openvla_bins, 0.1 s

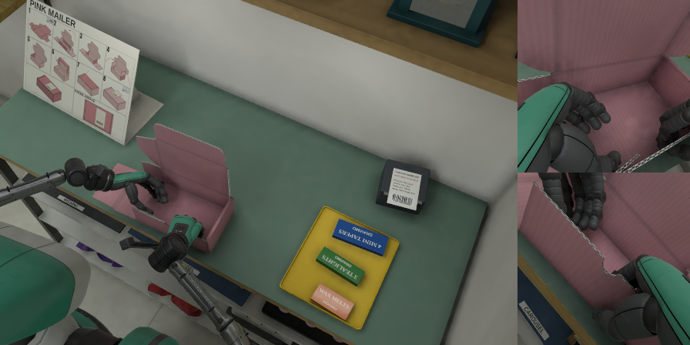R -200 177 1301, 0 47 88, 16 -87 46, 0, tips 16 43 123, 21 58 124, 5 54 124, -13 52 122, -28 55 109. L -274 88 1321, 54 79 29, -59 60 -53, 36, tips 14 -23 124, 21 -74 125, 4 -74 125, -12 -75 121, -27 -77 109. Base. Camera 1208, 1 -54 -84

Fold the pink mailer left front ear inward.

128 128 128 128 128 128 0 128 128 128 128 128 128 128 128 128 128 128 128 128 128 128 118 119 130 130 127 124 105 128 129 128 128 128 128 128 128 128 128 128 128 128 128 128 128 128 128
